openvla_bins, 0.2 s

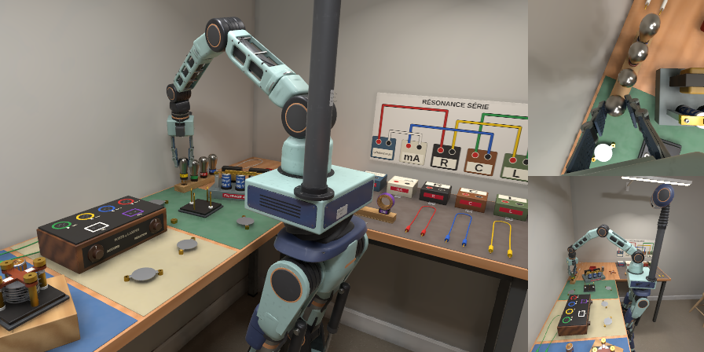R -316 -58 1529, -5 87 50, 99 -1 11, 41. Base. Camera 536, 3 -95 -30

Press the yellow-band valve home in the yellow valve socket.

128 121 125 128 128 128 51 128 128 128
